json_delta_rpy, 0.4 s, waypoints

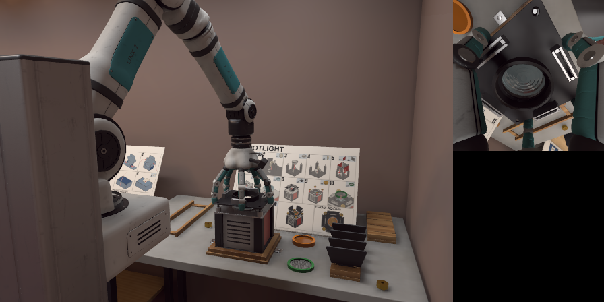R 544 -124 953, 0 0 -100, -1 100 0, 148, tips 0 -86 147, 75 -25 147, 48 65 147, -47 65 147, -76 -26 147. Base. Camera -399 -443 1262, 92 36 -17, 36 -93 -1

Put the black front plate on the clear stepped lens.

{"arm": {"position": {"x": 0.1, "y": 0.3, "z": -9.5}, "grip": 0.84, "thumb": {"thumb_x": 0.0, "thumb_y": 14.5, "thumb_z": 3.3}, "index": {"index_x": -19.0, "index_y": 4.3, "index_z": 2.0}, "middle": {"middle_x": -0.5, "middle_y": -14.0, "middle_z": 2.0}, "ring": {"ring_x": 1.0, "ring_y": -14.1, "ring_z": 2.0}, "little": {"little_x": 19.8, "little_y": 4.3, "little_z": 2.9}}, "base": {"forward": -0.2, "left": 0.2, "turn_left": 0.0}}
